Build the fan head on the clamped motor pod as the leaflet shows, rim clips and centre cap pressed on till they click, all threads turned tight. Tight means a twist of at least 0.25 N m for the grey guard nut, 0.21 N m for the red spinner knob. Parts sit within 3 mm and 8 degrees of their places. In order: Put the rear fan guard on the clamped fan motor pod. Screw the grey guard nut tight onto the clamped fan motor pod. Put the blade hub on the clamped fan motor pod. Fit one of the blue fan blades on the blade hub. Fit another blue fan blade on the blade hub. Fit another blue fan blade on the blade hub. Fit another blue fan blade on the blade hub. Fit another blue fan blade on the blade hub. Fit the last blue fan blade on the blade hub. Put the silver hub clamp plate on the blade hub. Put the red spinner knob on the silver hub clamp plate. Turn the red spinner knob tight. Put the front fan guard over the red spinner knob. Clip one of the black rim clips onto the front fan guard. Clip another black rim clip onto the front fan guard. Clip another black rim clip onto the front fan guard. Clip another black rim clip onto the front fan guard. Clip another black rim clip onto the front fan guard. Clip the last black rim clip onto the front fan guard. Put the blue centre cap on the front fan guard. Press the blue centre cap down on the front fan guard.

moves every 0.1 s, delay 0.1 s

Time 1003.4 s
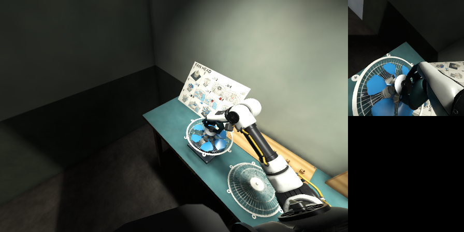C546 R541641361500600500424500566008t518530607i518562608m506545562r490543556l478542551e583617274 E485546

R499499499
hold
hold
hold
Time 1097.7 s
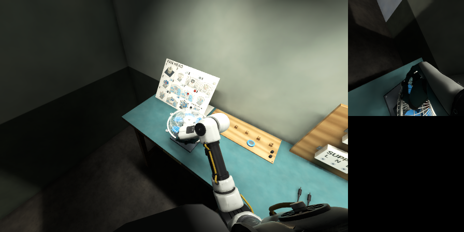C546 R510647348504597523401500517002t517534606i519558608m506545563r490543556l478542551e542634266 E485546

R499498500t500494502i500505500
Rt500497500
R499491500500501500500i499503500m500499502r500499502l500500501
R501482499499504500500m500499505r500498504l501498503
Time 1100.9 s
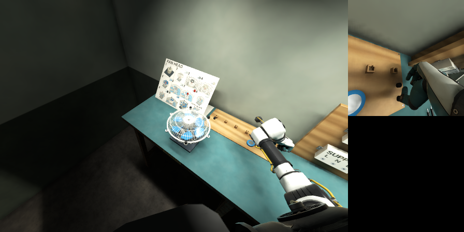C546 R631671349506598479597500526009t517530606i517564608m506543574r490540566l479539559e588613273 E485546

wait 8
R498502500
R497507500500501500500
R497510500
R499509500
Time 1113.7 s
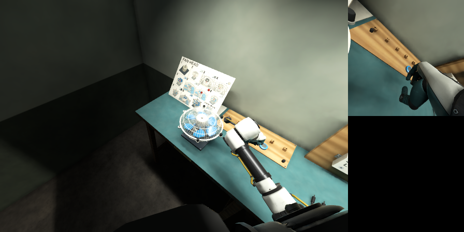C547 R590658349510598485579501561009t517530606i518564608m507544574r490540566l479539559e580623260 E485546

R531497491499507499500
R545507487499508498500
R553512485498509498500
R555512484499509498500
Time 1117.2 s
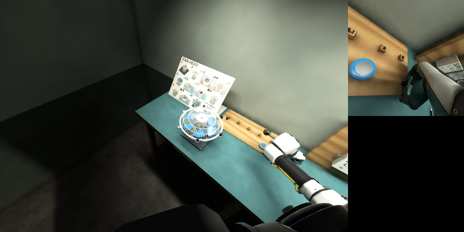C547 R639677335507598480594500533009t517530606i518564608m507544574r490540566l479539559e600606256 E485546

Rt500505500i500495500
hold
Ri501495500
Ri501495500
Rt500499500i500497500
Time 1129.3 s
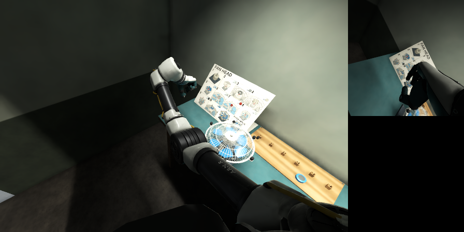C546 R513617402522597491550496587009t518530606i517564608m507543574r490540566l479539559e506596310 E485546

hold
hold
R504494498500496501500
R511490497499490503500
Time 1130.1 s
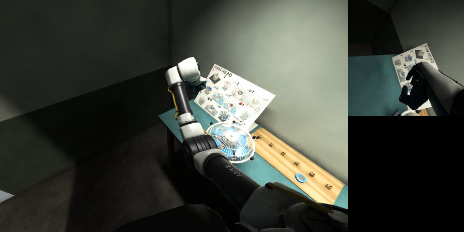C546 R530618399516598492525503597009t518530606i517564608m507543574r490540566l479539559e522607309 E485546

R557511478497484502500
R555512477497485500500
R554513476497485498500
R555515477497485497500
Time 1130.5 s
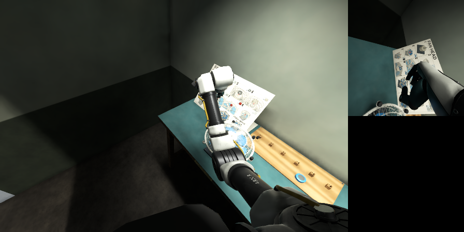C546 R553624390518598492503507600009t518530606i517564608m507543574r490540566l479539559e547615301 E485546

R556517478496485497500
R556518479495485498500
R555519480495485499500
R554520480495485501500
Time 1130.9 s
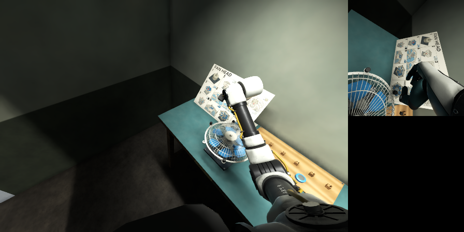C546 R576632382523597490482514597009t518530606i517564608m507543574r490540566l479539559e576612290 E485546

R554521479496486503500
R555520479497487504500
R554522480499487506500
R553525482502487506500
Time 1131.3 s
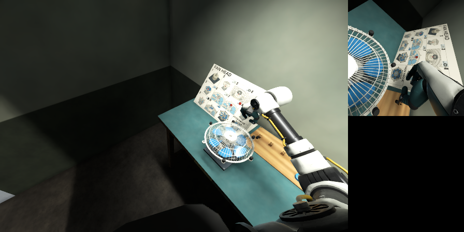C546 R598642374520597490462517591009t518530606i517564608m507543574r490540566l479539559e600597277 E485546

R549533487506488504500
R542540493510491502500
R532545501510495500500
R523544507509498499500
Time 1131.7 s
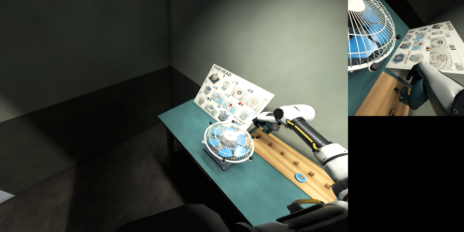C546 R616658371518598503450506586009t518530606i517564608m507543574r490540566l479539559e604593273 E485546

R511536509507500499500
R503526507
R499514504502500499500
R498506502
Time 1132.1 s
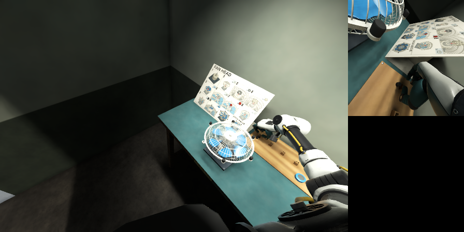C546 R620670374518598509450501587009t518530606i517564608m507544574r490540566l479539559e597601278 E485546

R499501500501500500500
hold
hold
hold
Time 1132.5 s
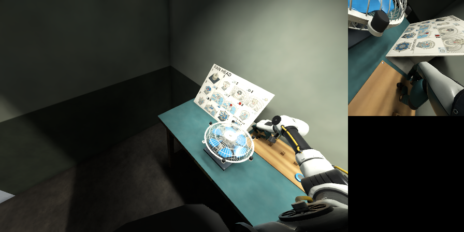C546 R620671375518598510450500587009t518530606i517564608m507543574r490540566l479539559e596601278 E485546

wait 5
R498497500
hold
hold
hold
R499503499
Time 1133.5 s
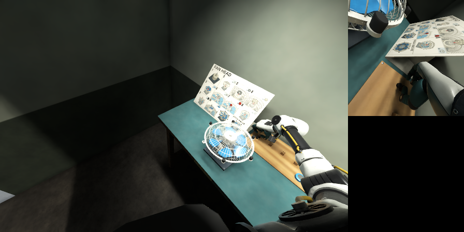C546 R620670375518598510450500587009t518530606i517564608m507543574r490540566l479539559e596601278 E485546

R499508499
R499510499
R499509500
R499507499
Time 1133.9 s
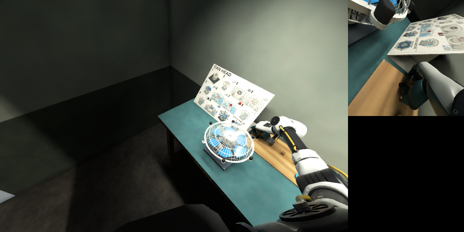C546 R620675375518598510450500587009t518530606i517564608m507543574r490540566l479539559e593603281 E485546

R498504499
R498502498500500499500
hold
hold
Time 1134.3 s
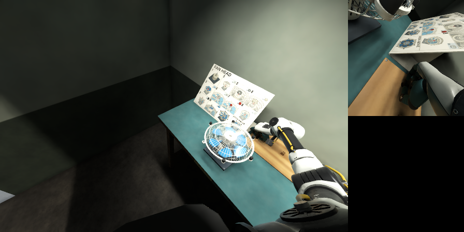C546 R620677375519598510450500587009t518530606i517564608m507543574r490540566l479539559e592604281 E485546

R499497499
hold
Rt500505501i501495500
hold
Rt500504500i501495500
Ri501495500
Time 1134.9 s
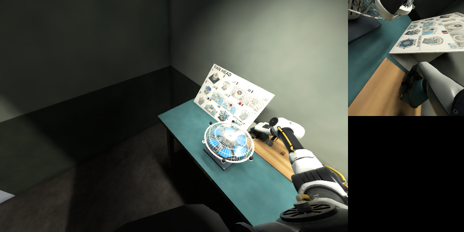C546 R620676375519598510450501587002t518534607i518560608m507544574r490540566l479539559e592604281 E485546

Rt500498499i500499499
Rt500499498i500498498m500500499r500500499
Rt500503497i500497497m500500497r500500497l500500497
Rt501505498i501495498
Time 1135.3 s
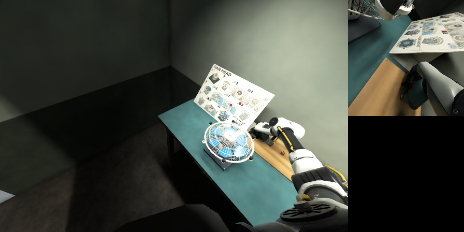C546 R620676375519598510450501587002t518533605i519558607m507544573r490540565l479539559e592604281 E485546

Rt501504499m500500497r500500497
Rt500505499i501494498m500500497r500500497l501500498
Rt500505498i501494497m500500497l501501498
Rt500506497m500500497r500500497l501501498
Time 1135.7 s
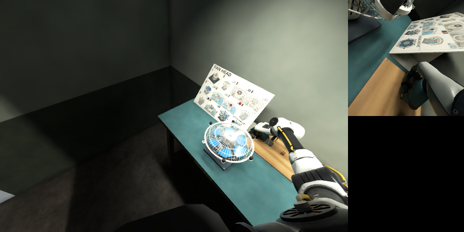C546 R620676375519598510450501587001t518534606i519557608m507544569r490540561l479540555e592604281 E485546

Ri501493497m500500497r500500497l500500498
R499496499
R498486498501500500500m500500497r500501497l500500498
R498473497502500500500
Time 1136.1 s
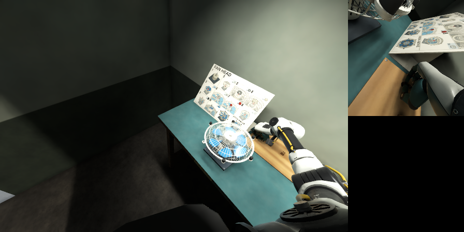C546 R620675375519598511450500587001t518534606i518557608m507544566r491540558l479540553e593603280 E485546

R495459494505499502500
R488451491508498504500m500501498r499501499l500501499
R475450491509495507500
R462454494508493510500
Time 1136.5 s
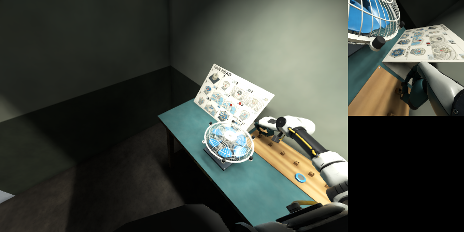C546 R615658373514597520447490584002t518534606i518557608m507545563r490541557l479541552e608588269 E485546

R454458502506492510500r500502499l500501499
R451462509504494509500
R450464512502496506500
R449466509499497504500
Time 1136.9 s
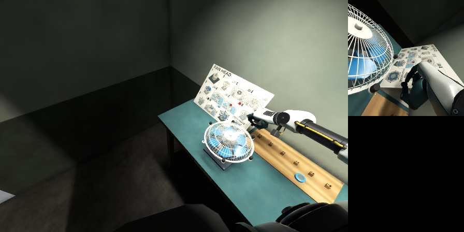C546 R596642376500596527442478579002t518534606i518557608m507545563r490543556l478542551e613573269 E485546

R446469503497499502500
R443475495495501501500
R442481486495502499500
R442488480495504498500
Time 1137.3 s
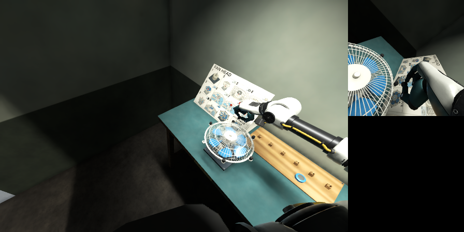C546 R574632375499598521442482580002t518534606i518557608m507545563r490543556l478542551e611580269 E485546

R444494474496505498500
R447498471497506498500
R453502471498506497500
R459504473498507496500
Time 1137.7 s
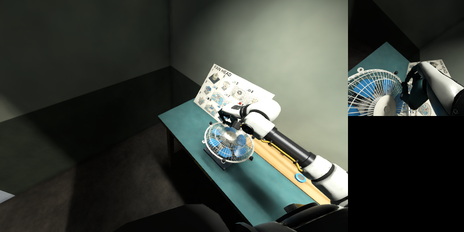C546 R553631364504598517449488585002t518534606i518557608m507545563r490543556l478542551e600603266 E485546

R464506475498507496500
R468508478497507496500
R471511481497506496500
R474513485496507494500
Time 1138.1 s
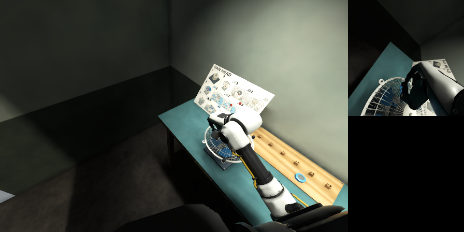C546 R540635354510599513457492590002t518534606i518557608m507545563r490543556l478542551e570628262 E485546

R476515488495508492500
R481515491495507492500
R488514495496505493500
R495510498498503495500
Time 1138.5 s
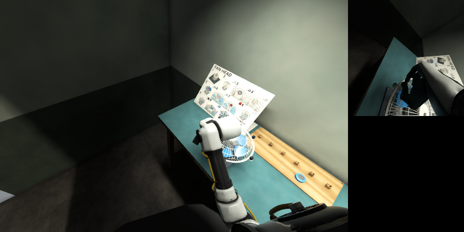C546 R534640350520598506466501594002t518534606i518557608m507545563r490543556l478542551e540636260 E485546

R498506499
hold
R499500499500500499500
hold
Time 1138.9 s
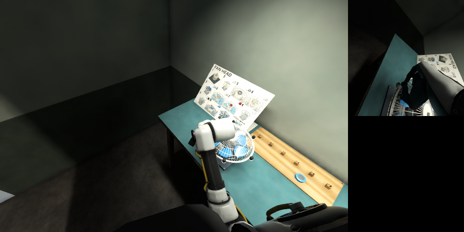C546 R533642350522597505467503594002t518534606i518557608m507545563r490543556l478542551e536636259 E485546

hold
hold
R499499500
hold
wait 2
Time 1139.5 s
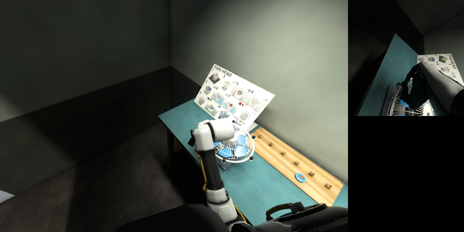C546 R533642350523597505467503594002t518534606i518557608m507545563r490543556l478542551e536636259 E485546

hold
hold
R499499500
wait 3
R499500499500500501500
R500502499500500503500
R500504499
R500504499
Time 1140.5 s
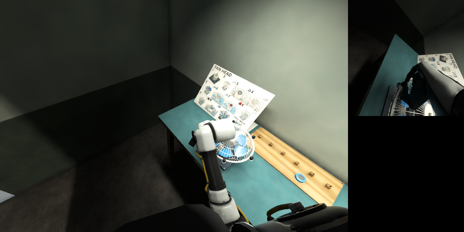C546 R533644350520598505467502594002t518534606i518557608m507545563r490543556l478542551e538636258 E485546

R499504499
R498504499
R498504500
R499503500
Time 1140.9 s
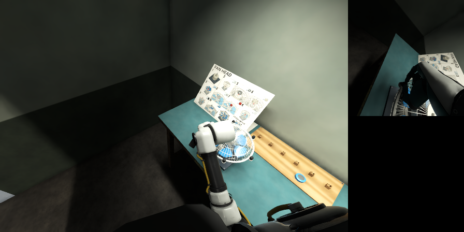C546 R533646350520598505467502594002t518534606i518557608m507545563r490543556l478542551e538636257 E485546

R500502500
hold
R499499500
hold
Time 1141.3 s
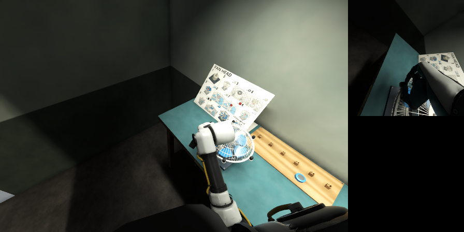C546 R533646350520598505467502594002t518534606i518557608m507545563r490543556l478542551e539636257 E485546

hold
hold
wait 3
R499500499t501511495i503488492m500500501r500500501l500499501
R499502499t502517491i504483488
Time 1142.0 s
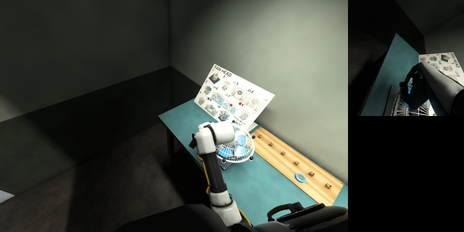C546 R533646350520598505467502594002t518534606i518557608m507545563r490543556l478542551e539636257 E485546

R500504499t502518490i504482487
R500506498l501500500
R501508498499499500500m500500499r500500499
R501510498
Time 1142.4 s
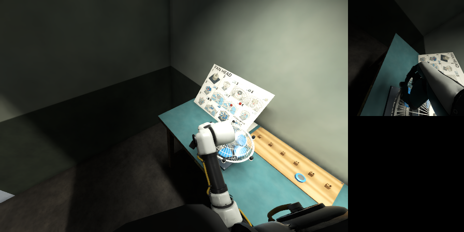C546 R534647350520598506467501594002t518534606i519557608m507545563r490543557l478541552e540636257 E485546

R501512498
R502514498499500500500
R499499500499500500500t502519490i503482490
hold
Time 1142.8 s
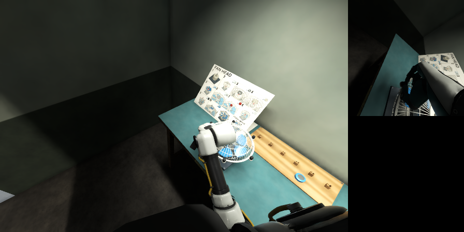C546 R534647351519598506467501594002t518534606i519557607m507545563r490543556l478541551e541636257 E485546

hold
hold
Rt502520487i503483488
hold
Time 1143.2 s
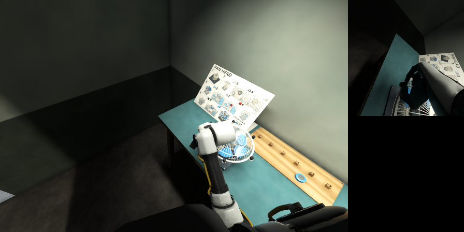C546 R533647350519598506467501594002t518534607i519557608m507545563r490543556l478541551e540636257 E485546

R499500499t501512493i501489493
R499499499499500500500t500502499i500498499
Rt500498500i500501500
Rt500496500i500504500
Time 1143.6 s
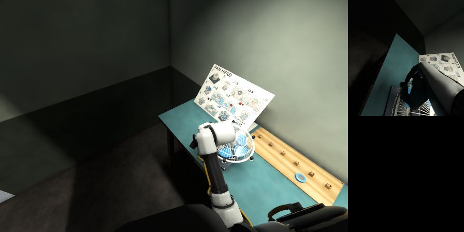C546 R533647350519598505467502594002t517534607i518557608m507545563r490543556l478541551e540636257 E485546

R499498500t500492500i500510500m500500502r500499501l500499501
R499497500t498482501i498522499m500499506r500500503l500499504
R498493499t498486502i498519501r500499504l500499503
R497486498498501502500t499490501i498512501m500500506r500497504l501499506
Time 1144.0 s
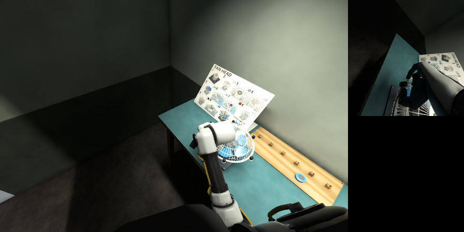C546 R533646350519598505467502594027t516518608i517577608m507544568r490542559l478540554e539636257 E485546

R493482492494504507500i499503501m499500506r500497504
R484486480486508515500t500498500r500498504l500499504
R476496466479510522500m500500503r500500502l500500502
R471505456476511524500r500500502
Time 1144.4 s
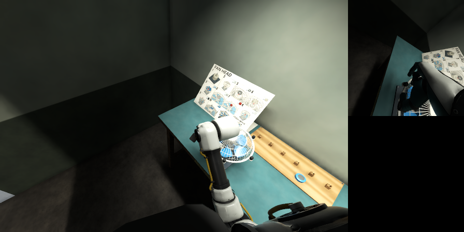C546 R527642342500599487474512596032t516514608i516580609m506544573r490539564l478539559e542635260 E485546

R472513449476512522500m500500501r500500502
R477519445476516519500r500500502
R487523445475521514500r500501501
R503528447474528508500
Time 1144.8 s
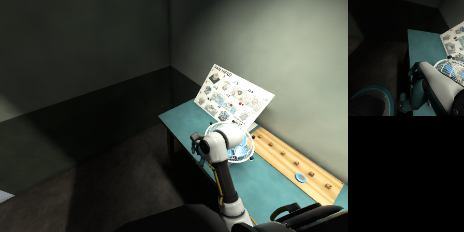C546 R517648320469586460489538592032t516514608i516580609m506544574r490540566l479539559e547636248 E485546

R519530454474533500500
R535530463477535492500
R546526473481535486500
R555523481486534481500
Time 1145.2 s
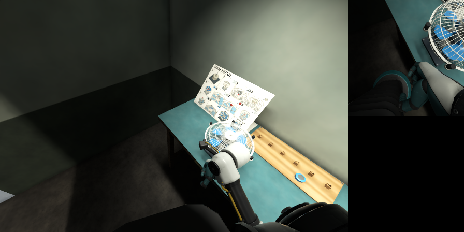C546 R529660304453575454533564570032t516514608i516580609m506544574r490540566l479539559e565630234 E485546

R558518488490532478500
R560513494493529477500
R561509499495527477500
R562506504497526477500
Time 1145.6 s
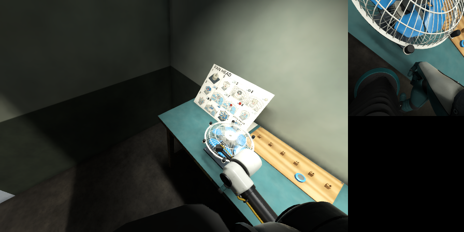C546 R554667300459584464575553540032t516514608i516580609m506544574r490540566l479539559e585619233 E485546

R561504507499524478500
R562502510500523478500
R561500513501522480500
R560499515501521481500
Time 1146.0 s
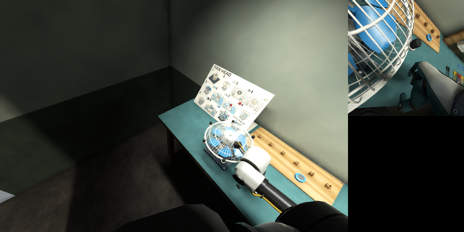C546 R580669304475593474595528510032t516514608i516580609m506544574r490540566l479539559e600605240 E485546

R559498516502520483500
R560498516502520484500
R561497516502521486500
R561496515502522488500
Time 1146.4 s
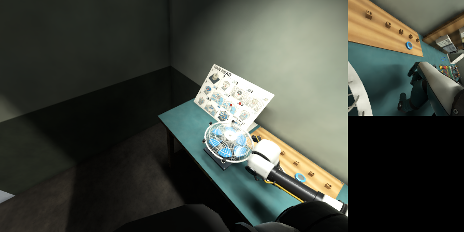C546 R606669311490598481598507482032t516514608i516580609m506544574r490540566l479539559e607596249 E485546

R561496513503523489500
R562496510504525490500
R561498506505528492500
R558500501507531494500
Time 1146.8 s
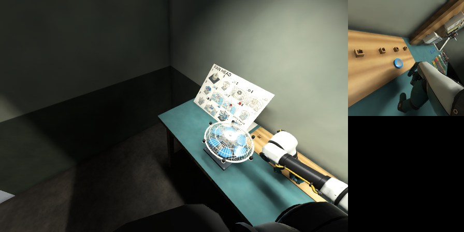C546 R632668315497599488586496448032t516514608i516580609m506544574r490540566l479539559e608592257 E485546

R547503499508528495500
R529506498507520496500
R512508498505512498500
R502506499503506499500
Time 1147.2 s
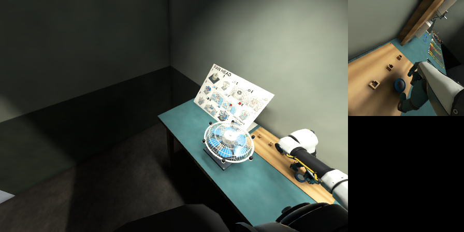C546 R646671315499600498565499424032t516514608i516580609m506544574r490540566l479539559e606595261 E485546

hold
R499499500
R499498499500500499500
hold
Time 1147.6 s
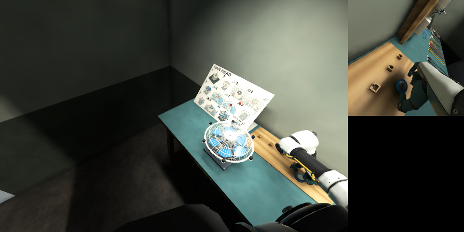C546 R647672315500600499564499423032t516514608i516580609m506544574r490540566l479539559e605596262 E485546

hold
hold
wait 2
R498503500
R498508501501500501500
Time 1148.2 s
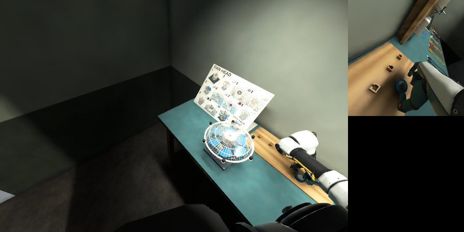C546 R647673315501600499564499423032t516514608i516580609m506544574r490540566l479539559e605597262 E485546

R498511501
R499510501
R498508500
R498505500
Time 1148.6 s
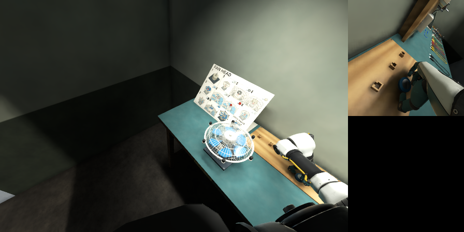C546 R646678315499600500564501423032t516514608i516580609m506544574r490540566l479539559e601602263 E485546

R499501499
hold
hold
hold
Rt500505498i500495499
